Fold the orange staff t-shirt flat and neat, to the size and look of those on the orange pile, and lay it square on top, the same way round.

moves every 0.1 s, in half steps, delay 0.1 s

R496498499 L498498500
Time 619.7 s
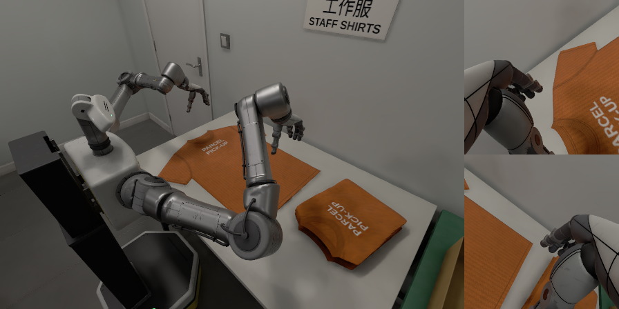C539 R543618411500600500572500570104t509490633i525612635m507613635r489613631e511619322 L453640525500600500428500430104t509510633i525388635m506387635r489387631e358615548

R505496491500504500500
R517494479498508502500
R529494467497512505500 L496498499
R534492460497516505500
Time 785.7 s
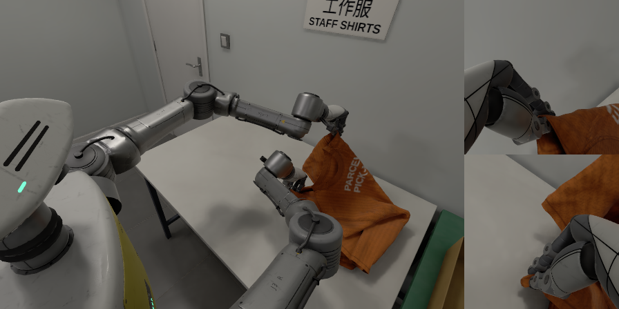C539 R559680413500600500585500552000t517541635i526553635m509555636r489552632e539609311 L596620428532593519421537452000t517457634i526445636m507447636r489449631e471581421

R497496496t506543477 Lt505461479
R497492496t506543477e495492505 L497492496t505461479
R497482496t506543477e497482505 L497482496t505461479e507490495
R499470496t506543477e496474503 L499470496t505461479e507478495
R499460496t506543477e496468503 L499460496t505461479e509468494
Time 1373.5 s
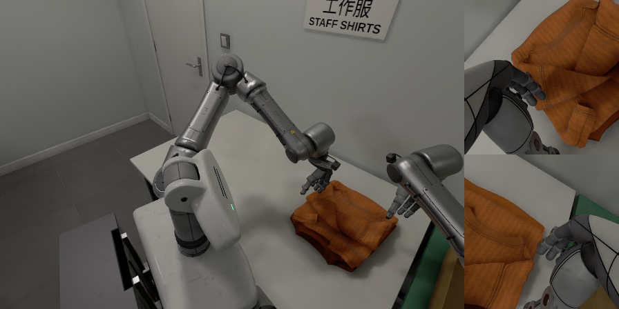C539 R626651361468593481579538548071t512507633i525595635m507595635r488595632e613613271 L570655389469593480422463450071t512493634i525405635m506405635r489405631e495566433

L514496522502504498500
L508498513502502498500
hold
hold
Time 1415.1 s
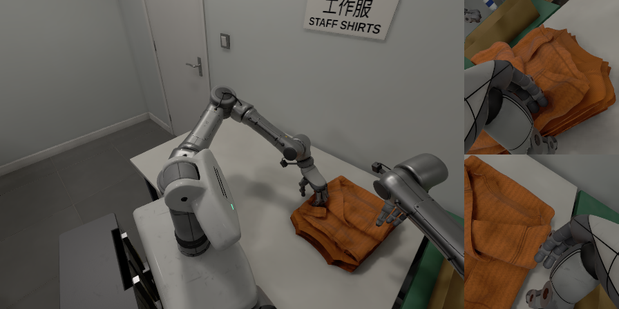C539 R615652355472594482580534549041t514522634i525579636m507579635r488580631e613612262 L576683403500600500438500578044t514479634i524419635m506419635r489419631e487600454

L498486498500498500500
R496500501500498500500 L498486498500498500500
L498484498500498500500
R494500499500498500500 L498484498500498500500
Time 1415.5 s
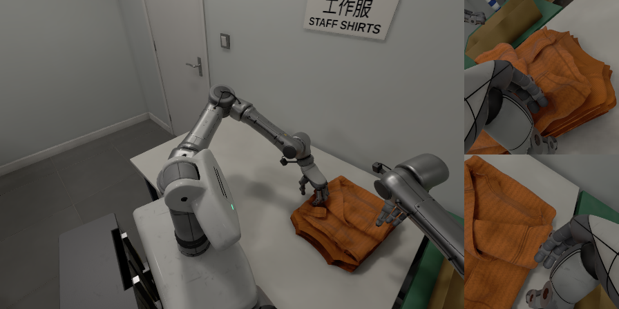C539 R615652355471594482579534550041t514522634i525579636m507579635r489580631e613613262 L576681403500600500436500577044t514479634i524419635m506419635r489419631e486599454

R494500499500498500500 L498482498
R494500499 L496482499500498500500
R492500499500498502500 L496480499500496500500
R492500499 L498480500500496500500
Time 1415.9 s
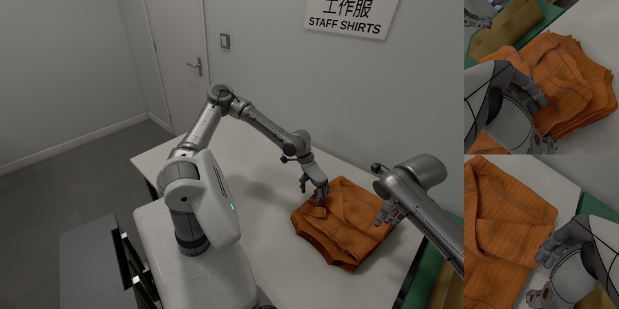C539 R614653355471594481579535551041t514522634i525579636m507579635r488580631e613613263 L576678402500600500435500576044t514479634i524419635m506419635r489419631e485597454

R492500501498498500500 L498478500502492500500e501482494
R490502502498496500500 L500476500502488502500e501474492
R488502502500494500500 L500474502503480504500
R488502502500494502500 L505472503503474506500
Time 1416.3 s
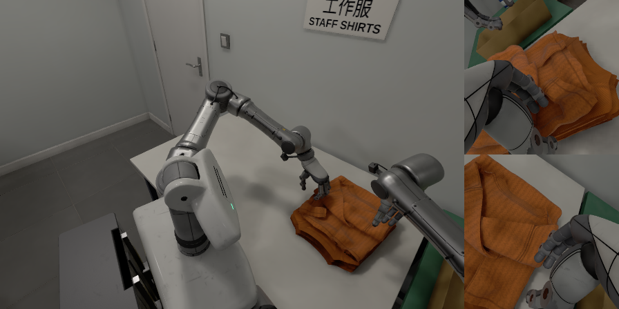C539 R612653355470593480577536553041t514522634i525579636m507579635r488580631e613613263 L576673403499600501430499572044t514479634i524419635m506419635r489419631e484593453

R485502505500492502500 L507470507505472507500
R479504508498490502500 L510470510505472507500
R471504511498488500500 L513470514505470507500
R466504514498488500500 L515468516505470507500e513468480
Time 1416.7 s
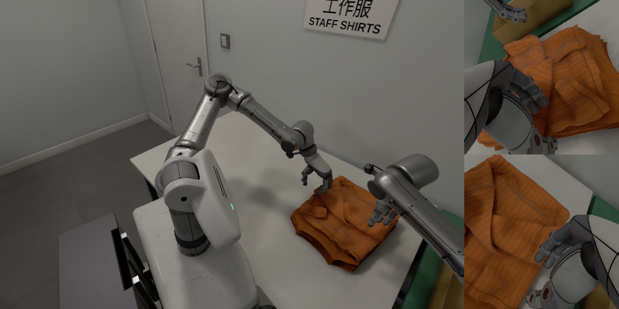C539 R609654357471593477573537557041t514522634i525579636m507579635r488580631e613614264 L578668405493600503417493556044t514479634i524419635m506419635r489419631e484586451

R462506515498488502500 L515468518505470507500e514468477
R460508517498488502500 L517470517505470507500
R459508519500488502500 L517476517505470507500
R457508522500488502500 L517480517505470507500
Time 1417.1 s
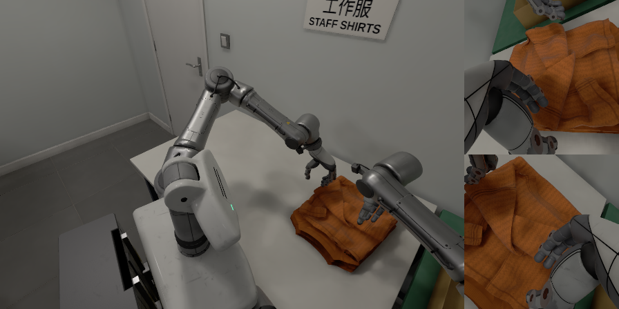C539 R601656360472592474567538563041t514522634i525579636m507579635r489580631e613614269 L581662409487599504408487536044t514479634i524419635m506419635r489419631e486580447

R457508522498488502500 L517484517503470508500
R457508522498488500500 L519488515503470508500
R461510521498488500500 L521490515502472510500
R465510520498490502500 L521490515500472510500
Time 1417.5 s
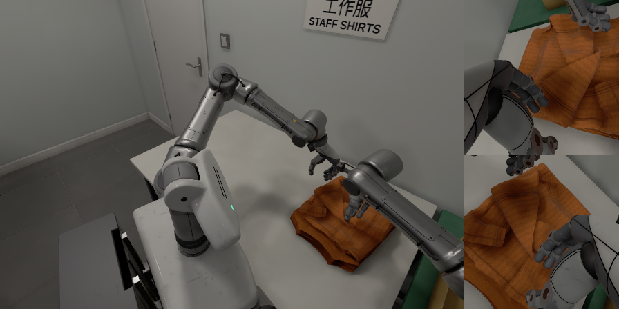C539 R593658365474592470561539568041t514522634i525579636m507579635r489580631e613615275 L585659413480598502403480515044t514479634i524419635m506419635r489419631e489576443

R469510520500490502500 L522492512499472508500e535492478
R471510519500490502500 L524492512499472508500e537492477
R473512519500490500500 L526492510499474508500e539496477
R475514519500492500500 L526494510499474508500
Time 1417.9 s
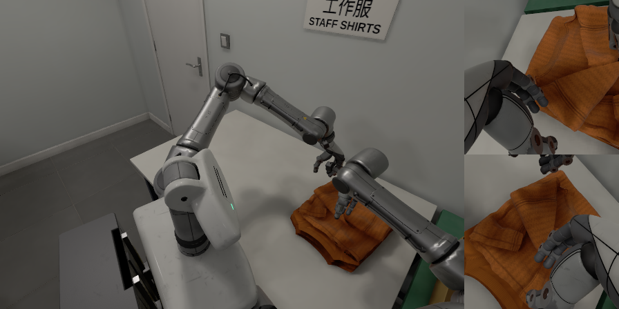C539 R587660369475591468556541572041t514522634i525579636m507579635r489580631e612617281 L590657415474596496404474496044t514479634i524419635m506419635r489419631e495574439

R476514516500492500500 L524494510499474508500
R478514516500492502500 L526494510499476508500
R478514516500492502500 L526494508499478508500
R480514514500492500500 L526496510501478508500
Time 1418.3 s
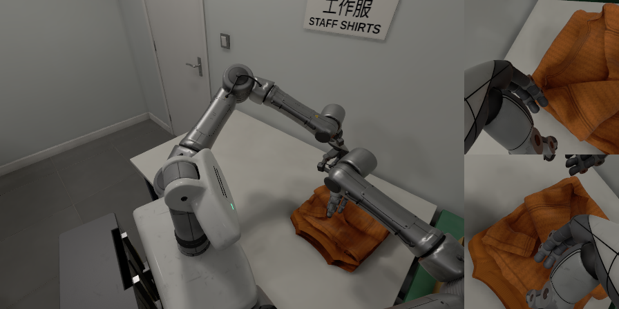C539 R583664373476591466551541575041t514522634i525579636m507579635r488580631e612619286 L595657418469594490408467480044t514479634i524419635m506419635r489419631e502574435

R482514513500494500500 L524496508501478506500
R482514511500494500500 L524496508499478506500
R484514511500494500500 L524496508499480506500
R486514511500494500500 L523498506501482506500
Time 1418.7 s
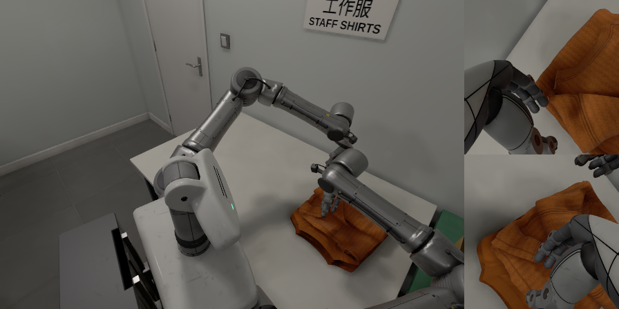C539 R579667375478591465547542578041t514522634i525579636m507579635r488580631e611621290 L600656419466593484414462466044t514479634i524419635m506419635r489419631e508576431

R486514511500494500500 L521498506501484506500
R488512510500496500500 L519498505501484504500
R488510510500496500500 L517498503499486504500e531512478
R489508508500496500500 L513498504499488504500
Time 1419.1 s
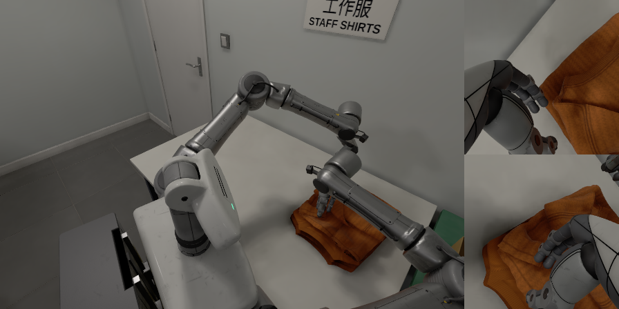C539 R577670378479591464545542579041t514522634i525579636m507579635r488580631e610623293 L605656421464591480420459456044t514479634i524419635m506419635r489419631e514578428

R492504503 L509498503500494502500
hold
L498498498
R498498498
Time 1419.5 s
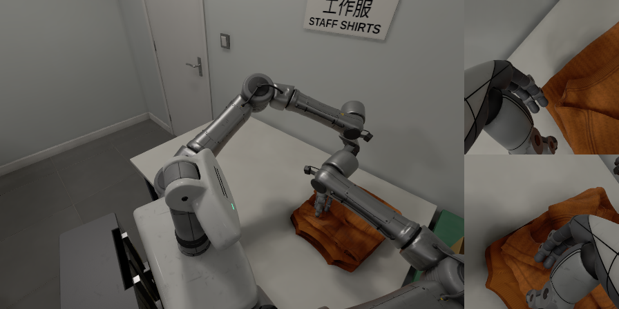C539 R576671379480591463543542580041t514522634i525579636m507579635r488580631e610624295 L607656421464591478423457453044t514479634i524419635m506419635r489419631e517578425

hold
hold
R500500498
hold
hold
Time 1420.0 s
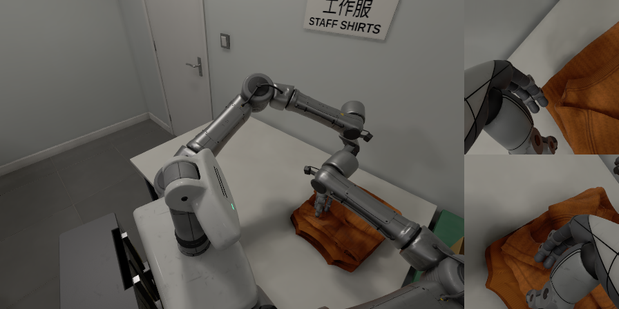C539 R576671379480591463543542580041t514522634i525579636m507579635r488580631e610624294 L607656421464591478423458453044t514479634i524419635m506419635r489419631e517578425

hold
R500502500
R498508502
R498514502
R498516502
R498516502498500500500
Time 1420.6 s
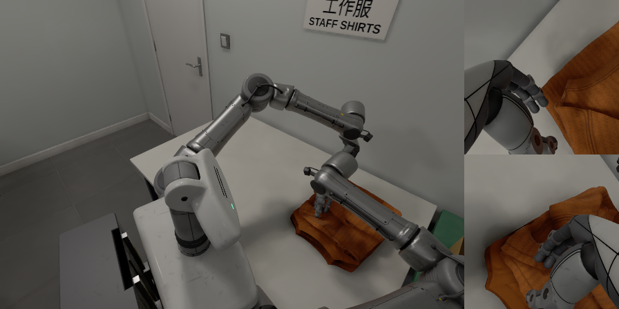C539 R576673379480591463543542580041t514522634i525579636m507579635r488580631e610625295 L607656421464591478422458453044t514479634i524419635m506419635r489419631e517578425

R498518502
R498518502
R500518500
R500516500
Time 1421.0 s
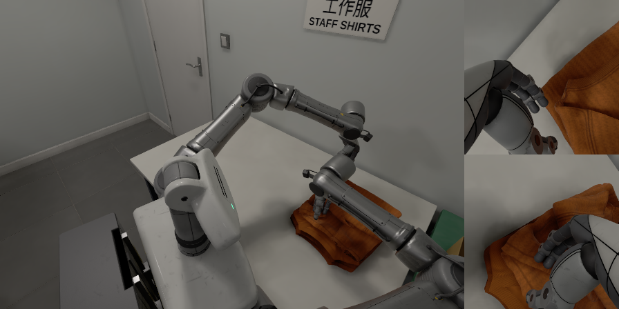C539 R576677380480590462543543579041t514522634i525579636m507579635r488580631e609627296 L607656421464591478422458453044t514479634i524419635m506419635r489419631e517578425

R500514500
R500512502
R500510500
R500508500
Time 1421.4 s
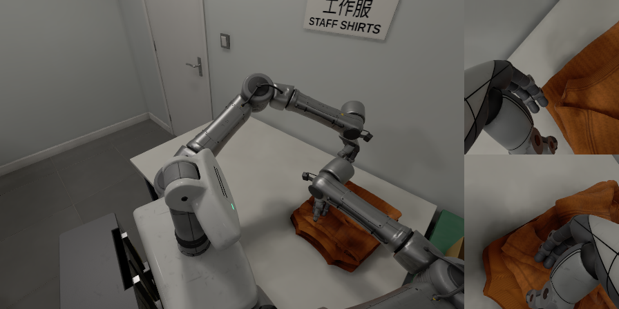C539 R576680380480590462543543579041t514522634i525579636m507579635r488580631e609629296 L607656421464591478422458453044t514479634i524419635m506419635r489419631e517578425

R500506500
hold
R498500498m500501500
hold
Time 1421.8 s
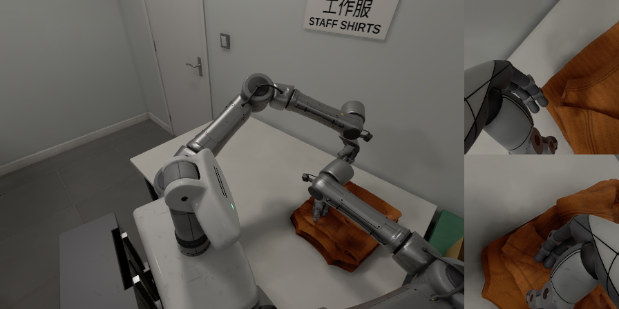C539 R577682380480590463543543579040t514522634i525579636m507578635r488580631e609630296 L607656421464591478422458453044t514479634i524419635m506419635r489419631e517578425

hold
Ri500500499
R498500498
R495500497500502500500
R493500497500504500500m500501501
R493500495500506500500i500500501
R493500495500506500500
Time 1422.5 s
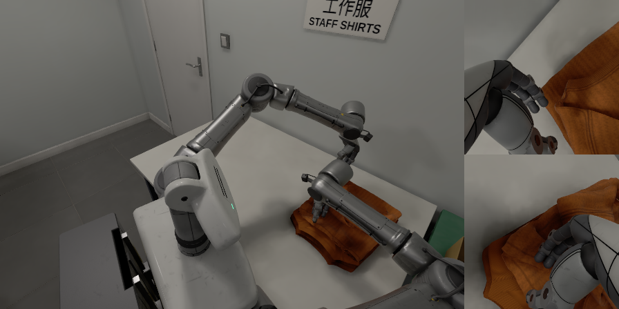C539 R576682380479590463544543579041t514522634i525579635m507579635r488580631e609630296 L607656421464591478423458453044t514479634i524419635m506419635r489419631e517578425

R491500493500506500500
R489500494500508500500m499499500
R489502494500510500500
R489502494500510500500
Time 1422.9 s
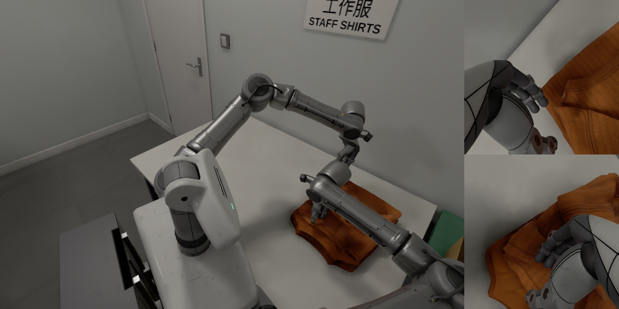C539 R575682379477591464548542577041t514522634i525579636m506580636r488580631e609631296 L607656421464591478423458453044t514479634i524419635m506419635r489419631e517578425

R489500494500508500500
R487500494500508500500
R487500494500510500500m501500499
R486502492500512500500
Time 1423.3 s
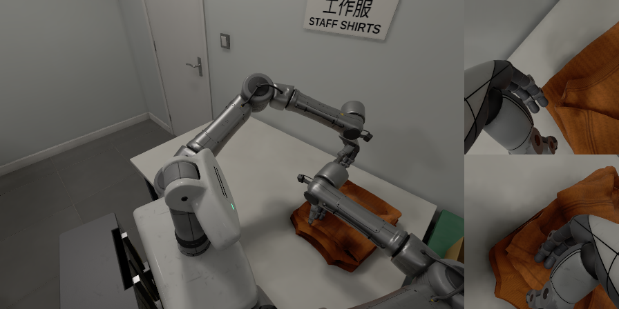C539 R572682378475591466553542573040t514522634i525579636m506579636r488580631e609631296 L607656421464591478423458453044t514479634i524419635m506419635r489419631e517578425

R486500492500512500500i500501499
R485500494500512500500
R485500496500512500500
R487500496500510500500
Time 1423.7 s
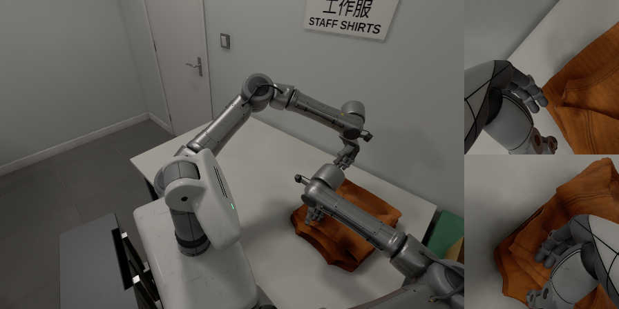C539 R570683377472591468559542569041t514522634i525579635m507579635r488580631e609632296 L607656421464591478423458453044t514479634i524419635m506419635r489419631e517578425

R487500494500510500500
R487500494500510500500
R489502496500508500500i501499501m500500501e499498504
R489500498500508500500
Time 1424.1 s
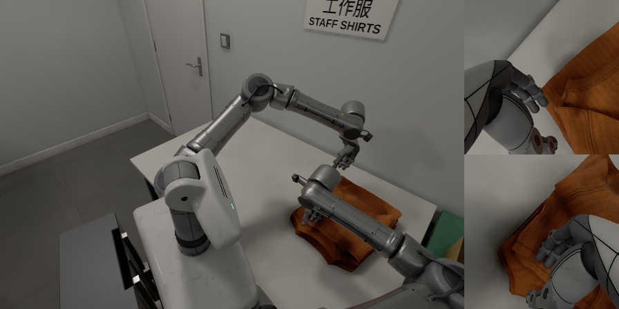C539 R567683377470591471565542564041t514522634i525580635m507579635r488580631e609632296 L607656421464591478423458453044t514479634i524419635m506419635r489419631e517578425

R491500497500508500500
R491500495
hold
hold
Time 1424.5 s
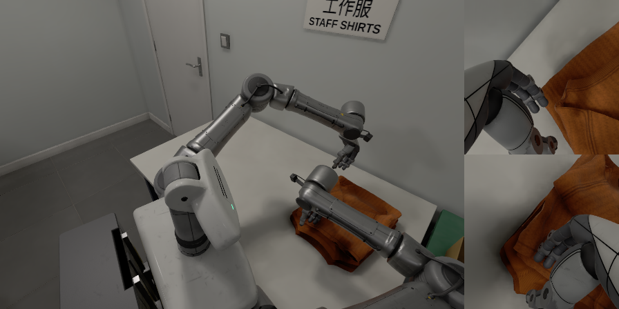C539 R566683377469591472568542561041t514522634i525579636m507579636r488580631e609631297 L607656421464591478422458453044t514479634i524419635m506419635r489419631e517578425

Ri499500500r500499500
R498498498500502500500
R496494499
R496490499m500500499
R496486499498500502500
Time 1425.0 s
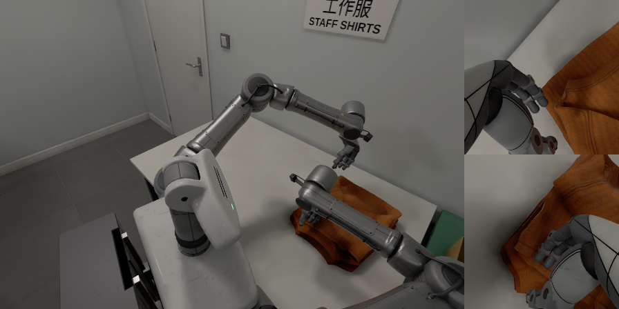C539 R566683376469591473568542560041t514522634i525579636m507579636r489579631e609631297 L607656421464591478423458453044t514479634i524419635m506419635r489419631e517578425

R495484497
R496480499
R498476498
R500474498
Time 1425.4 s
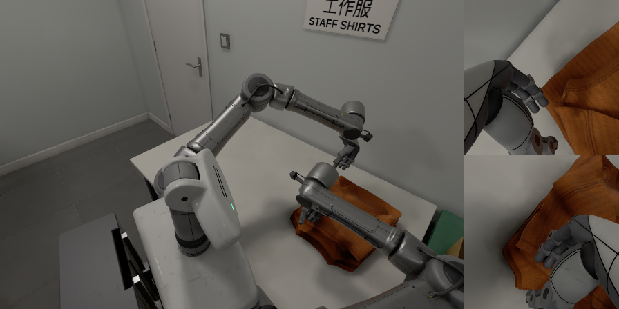C539 R565680376468590472568543560041t514522634i525579636m507579635r489579631e609629297 L607656421464591478423458453044t514479634i524419635m506419635r489419631e517578425

R501470496500502500500
R507464493500504498500
R516458487502506498500
R525454481502506498500
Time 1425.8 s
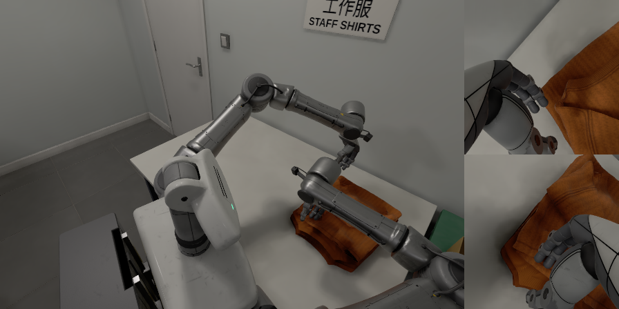C539 R566674376468591472569542559041t514522634i525579636m507579635r489579631e609626297 L607656421464591478423458453044t514479634i524419635m506419635r489419631e517578425

R534452476502506498500
R540452475502506498500
R544456474502506498500
R546464474502506498500
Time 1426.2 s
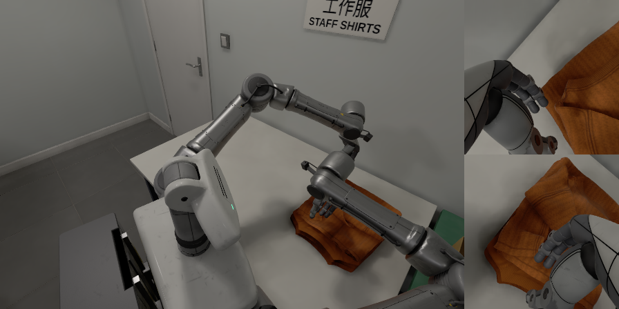C539 R573665372468591475572540556041t514522634i525579636m507579635r489579631e611620290 L607656421464591478422458453044t514479634i524419635m506419635r489419631e517579425

R549470475502504498500
R551474479502504498500
R555476480502504498500
R558480482500506498500
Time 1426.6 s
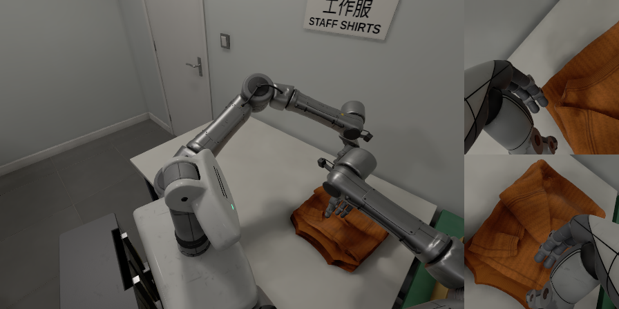C539 R583658367468592478575539554041t514522634i525579636m507579635r489579631e612616282 L607656421464591478423458453044t514479634i524419635m506419635r489419631e517579425

R558482484500506498500
R556486484502504498500
R552488485502502498500
R548490486502502498500
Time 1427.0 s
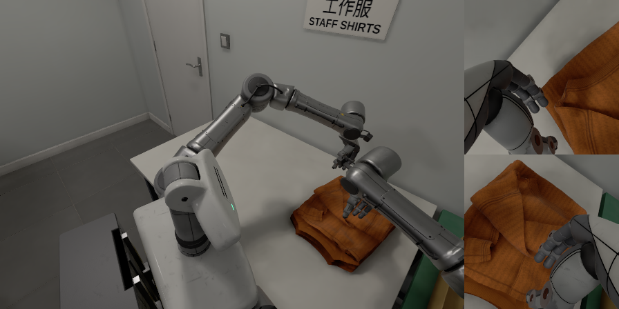C539 R595655364468593479577538552041t514522634i525579636m507579635r489579631e613615275 L607656421464591478423458453044t514479634i524419635m506419635r489419631e517578425

R537492490500502498500
R519496495500502498500
hold
hold
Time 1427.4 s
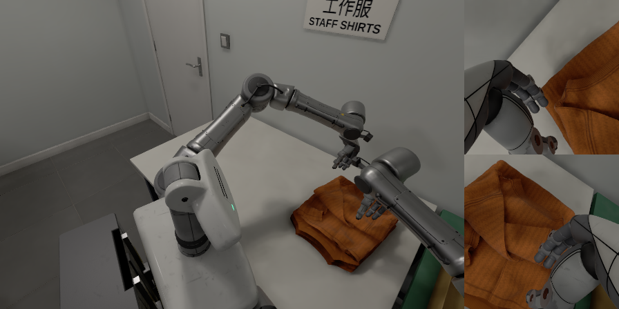C539 R603654362469593480578537551041t514522634i525579636m507579635r489579631e613615272 L607656421464591478423458453044t514479634i524419635m506419635r489419631e517578425

hold
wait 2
R496498501
hold
hold
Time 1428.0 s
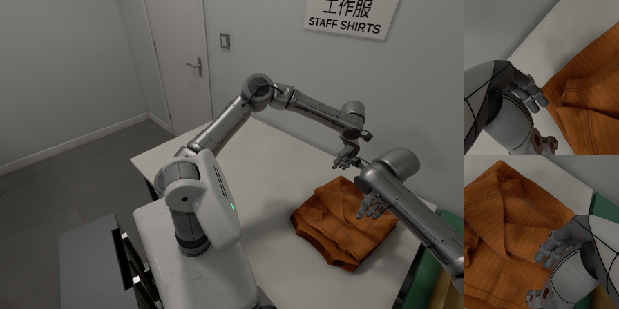C539 R603654362469593480578537551041t514522634i525579636m507579635r489579631e613615272 L607656421464591478423458453044t514479634i524419635m506419635r489419631e517578425

hold
R511498504t500498500i500502500m500503501r500503500 L500498498500498500500t500501500m500499500r500499500
R526498508498500500500 L504500499
R538500510498500502500m500502500 L506502499498498502500
R540500511498500502500 L506502499498498502500
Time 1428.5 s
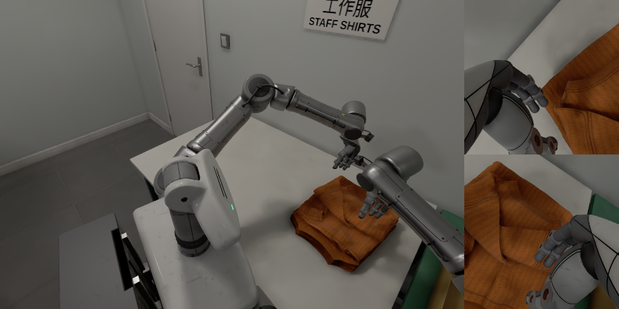C539 R607654363469593479578537551044t514521634i525581636m507581636r488582631e613615273 L608656421464590478423457452045t514480634i524419635m506419635r489418631e518579425

R545500513498500502500 L506500497498496502500
R547500514498500502500 L506500497
R549500516498500502500 L508502497498498502500
R549500516498500502500 L508504497498498502500
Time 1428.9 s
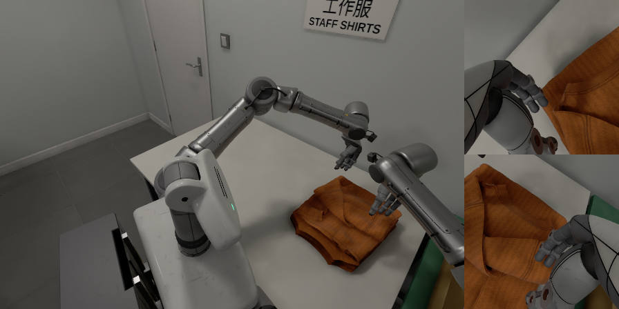C539 R617654366466592478577540550044t514520634i525581636m507581635r488582631e613616275 L609657421463590476425456451045t514480634i524419635m506418635r489418631e520581424

R549502516498500502500 L510506496498496502500
R547502516498500502500 L508506499498496502500
R544502519496500503500e494498536 L508506497498496502500
R540502520496500503500e493496542 L508506497
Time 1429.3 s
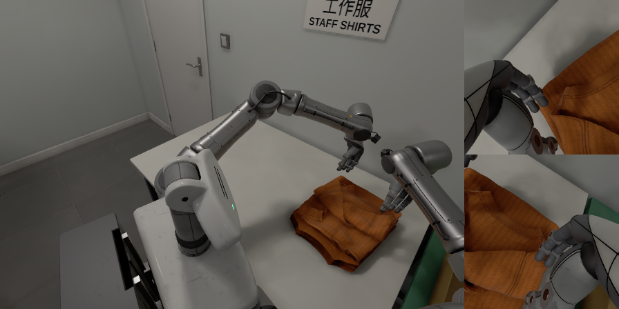C539 R627655369464590476575543549044t514520634i525581636m507581635r488582631e612616281 L612658420461588474427453450045t514480634i524419635m506418635r489418631e523583422

R538506518498500502500e494500538 L510506496500498500500
R535508516498500502500 L508508497500498502500
R533510515498500502500 L507508495
R529514513498500502500 L507510495498500502500
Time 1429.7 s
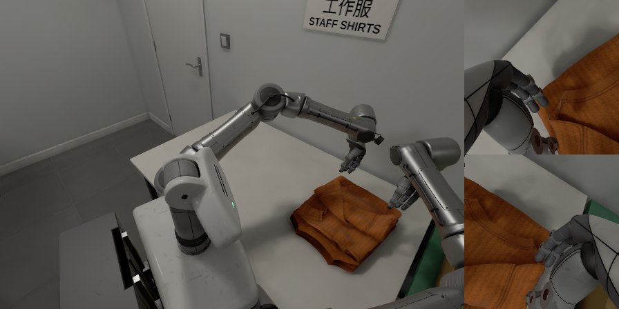C539 R635656373461588474574547548044t514520634i525581636m507581635r488582631e611615288 L614660420461588473428452449045t514480634i524419635m506418635r489418631e526585420

R525514514 L508508497
R520514513498500500500 L506508497498500500500
R518514509498500502500 L504506497498498500500
R514514508 L504506497
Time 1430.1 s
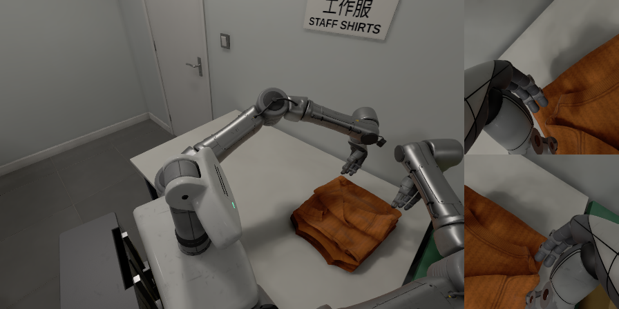C539 R641660376459587473573549548044t514520634i525581636m507581635r488582631e610617294 L616662419460587472429451450045t514480634i524419635m506418635r489418631e529588419

R512512508 L504506497
R507510507498500500500 L501506496500500502500
R503504504
hold
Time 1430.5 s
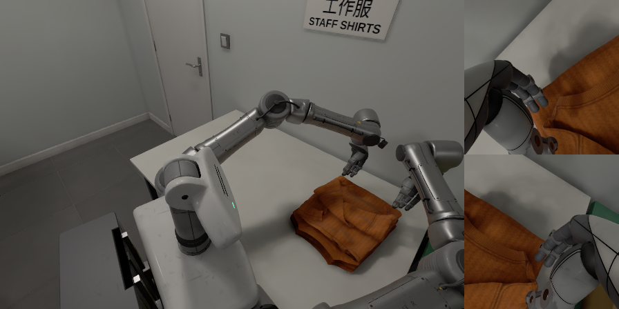C539 R643662378458586472572550547044t514520634i525581636m507581635r488582631e608618299 L617664418459586471430450450045t514480634i524419635m506418635r489418631e530590418

hold
hold
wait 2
L496498501
hold
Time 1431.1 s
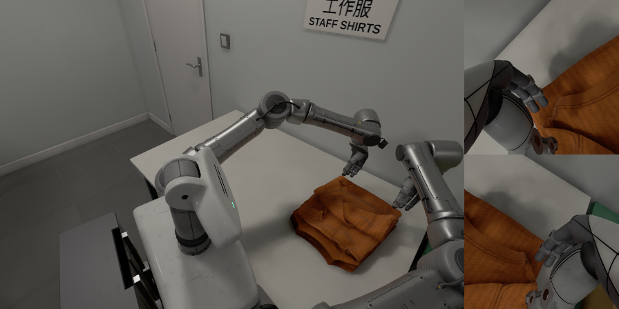C539 R643662378458587472572550547044t514520634i525581636m507581635r488582631e608618299 L617664419459586471430450450045t514480634i524419635m506418635r489418631e531590418

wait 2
R498504498502500498500 L496504499502500498500
R497510496503500495500 L494512501503498495500
R497514494505500495500 L492518501505498493500
R497516494505500495500 L492522501505498493500
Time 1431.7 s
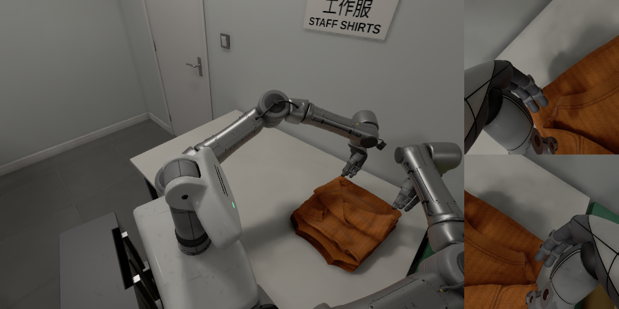C539 R644664378460588473573548548044t514520634i525581636m507581635r488582631e609619298 L616665419461588472429452448045t514480634i524419635m506418635r489418631e530590419

R495518495505500493500 L492524501505498491500
R495520495505500491500 L492526501505496491500e494502503
R495520495507500491500 L490524502507496491500
R495520495507500493500e505514483 L492524499507498491500
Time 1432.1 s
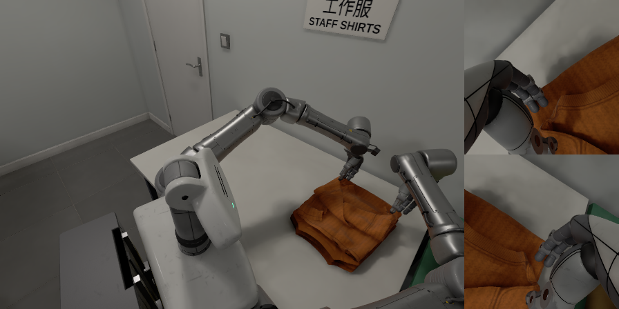C539 R643668377465591477576542550044t514520634i525581636m507581635r488582631e610622293 L616671420466591474428458445045t514480634i524419635m506418635r489418631e527588421

R495518495505500493500 L494520499505500493500
R493520497503500495500 L491522497503500495500
R496520499503500495500 L492522499503500495500
R495516497 L494518499
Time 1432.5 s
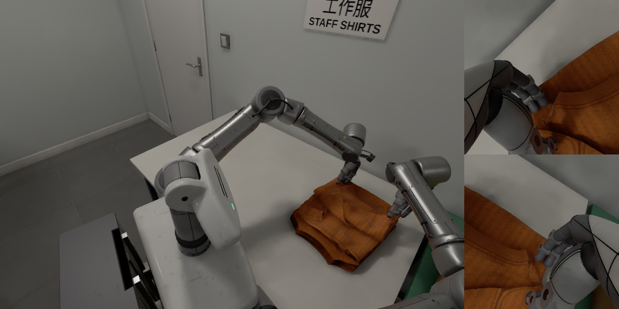C539 R643673376469593480577537551044t514520634i525581636m507581635r488582631e611624288 L615676419470593478426463444045t514480634i524419635m506418635r489418631e526587422

R495512497502500498500 L496514499501500496500
R493510497502500498500 L493512497
R496510499502500498500 L496510499502498498500
R496508499502500498500 L496508499502500498500
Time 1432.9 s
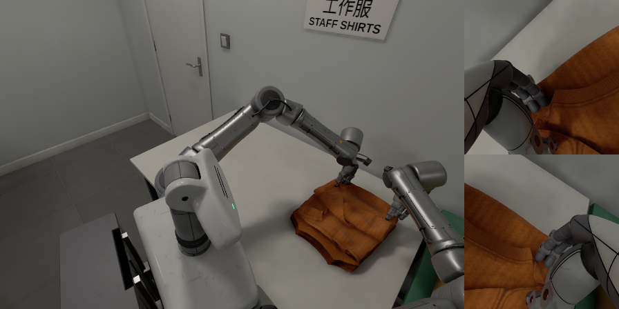C539 R642676376471594481578535552044t514520634i525581636m507581635r488582631e612627286 L614679419473594478425465443045t514480634i524419635m506418635r489418631e525587422

L498504498502500498500
L496500499
Lm501500500
hold
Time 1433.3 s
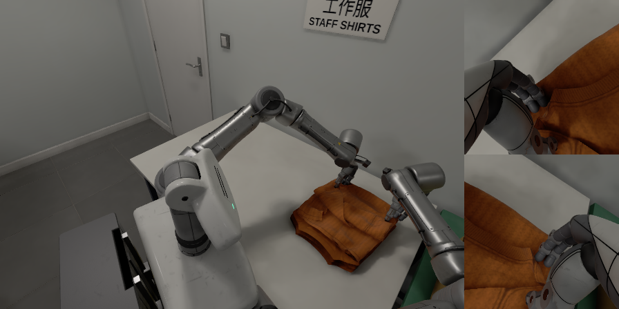C539 R642677376471594481578534552044t514520634i525581636m507581635r488582631e612628286 L614680419474594479425466443045t514480634i524419635m506418635r489418631e525587422

Rt500502500i500497500m500499500r500498500 Lt500499500m500502500r500502500
Rt501506500i500494500m500496500r500495500 Lt501496500i501504500m500505500r500505500
R496498499 L496500499r500505500
R493500497t501505500i500494500m500496500r500495500 L495500497t501496500m500505500r500505500
Rt501504500i500494500m500496500r500495500 L495500497t501497500i500504500m500505500r500505500
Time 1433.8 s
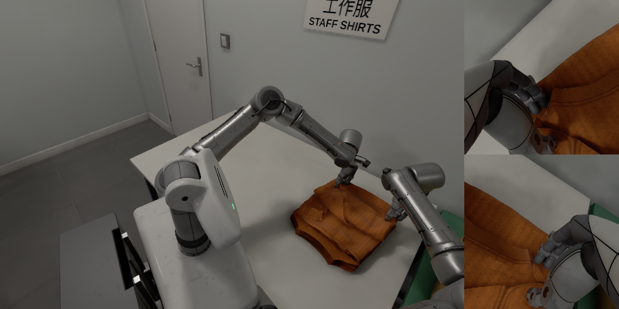C539 R642677376471594481578534552035t514526634i525575636m507578635r489578631e612628286 L614680419474594479425466443038t514477634i525423635m507423635r489422631e525587422

R495500497t501504500i500494499m500496500r500495500 L493500497t500497500m500505500r500505500
R493500497t501504500i500494499m500496500r500495500 Lt500497500i500504500m500505500r500505500
R493500497t501504500i500494500m500496500r500495500 L493500497t501497500i500504500m500505500r500505500
R493498497t501504500i500496500m500496500r500495500 L493500497t501496500m500505500r500505500
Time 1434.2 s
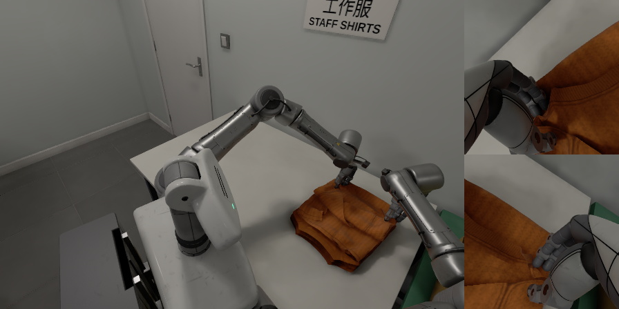C539 R641677375471594481578534552025t515530634i525568635m507573635r489571631e612628285 L613681419474594479425466443030t515474634i525426635m507429635r489428631e525587423

R493500495t501504500i500496500m500496500r500495500 L493502497500500502500i500504500m500505500r500505500
R493500495t501504500i500495500m500496500r500495500 L493502497t501496500i500504500m500505500r500505500
R493500497t501504500m500496500r500495500 L493502497t501496500m500505500r500505500
R493500497t501504500i500495500m500496500r500495500 L493500497i500504500m500505500r500506500
